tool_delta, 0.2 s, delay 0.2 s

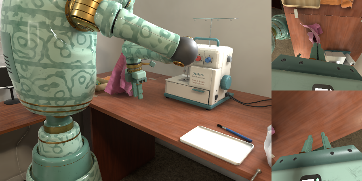R 11 333 962, 12 99 6, 50 -1 -87, 30. L -46 131 1233, -1 100 0, 82 1 58, 2. Base. Camera 416, 0 31 95, 100 0 0

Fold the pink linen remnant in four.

R500500500500500500500 L520541535500500506502
